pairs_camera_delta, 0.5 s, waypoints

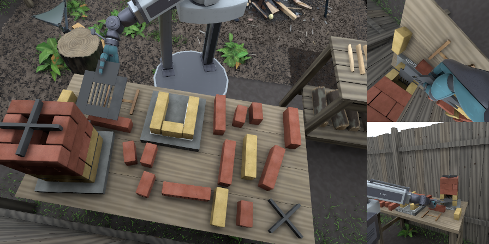R -372 -225 985, -15 81 -57, -11 56 82, 5, tips 17 50 118, 20 70 124, 4 70 125, -12 67 121, -27 60 108. Base. Camera 990, 4 -44 -90

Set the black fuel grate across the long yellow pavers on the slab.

position x=+2 y=-2 z=-5 rotation rx=-3.0 ry=+0.2 rz=-0.3 grip=-5 thumb thumb_x=+2 thumb_y=+20 thumb_z=-13 index index_x=-1 index_y=-28 index_z=-8 middle middle_x=+0 middle_y=-18 middle_z=-6 ring ring_x=+0 ring_y=-8 ring_z=-2 little little_x=+0 little_y=-3 little_z=+0 | base forward=+36 left=+109 turn_left=+0.2
